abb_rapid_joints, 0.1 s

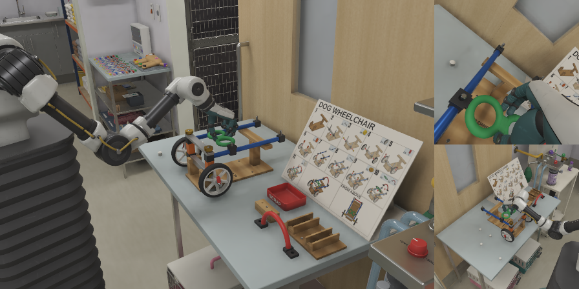R joints 31 9 90 -1 -85 13, 581 -312 155, 0 0 -100, 97 -26 0, 34, tips 14 20 124, 23 69 125, 7 69 125, -10 43 56, -22 41 51. Torso joints 436. Base. Camera -272 -1323 734, 57 70 -42, 76 -65 -5
MoveAbsJ [31.1,8.6,89.7,-0.6,-84.5,12.9], vmax, fine, tool0;
g_MoveTo 33.9;
Set_thumb [14.4,20.1,124.2];
Set_index [23.2,69.1,125.1];
Set_middle [6.6,68.9,125.0];
Set_ring [-10.0,43.1,55.8];
Set_little [-21.7,41.3,50.8];
Set_torso [435.8];
Set_base [0.0,0.0,0.0];

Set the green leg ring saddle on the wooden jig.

MoveAbsJ [31.2,8.5,89.5,-0.7,-84.4,12.9], vmax, fine, tool0;
g_MoveTo 39.5;
Set_thumb [15.4,17.1,124.2];
Set_index [23.2,74.1,125.1];
Set_middle [6.5,74.0,125.0];
Set_ring [-10.2,43.3,55.7];
Set_little [-21.3,41.3,50.8];
Set_base [0.0,-0.1,0.0];
